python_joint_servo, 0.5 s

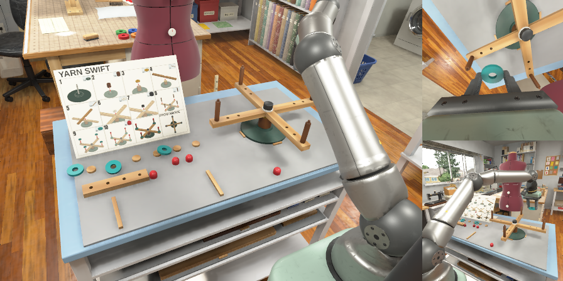R joints -8 51 -66 66 -128 -75 151, 658 -265 268, 24 -9 -97, 35 94 0, 49. Torso joints 507. Base. Camera -119 496 714, 70 -36 -62, -42 -91 5
arm.servo_j([-0.141, 0.886, -1.159, 1.150, -2.226, -1.316, 2.629])
arm.gripper.move(0.049)
torso.move(0.507)
base.move(0.000, 0.000, 0.000)

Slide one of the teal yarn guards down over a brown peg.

arm.servo_j([0.064, 1.004, -1.109, 1.016, -2.178, -1.291, 2.716])
arm.gripper.move(0.039)
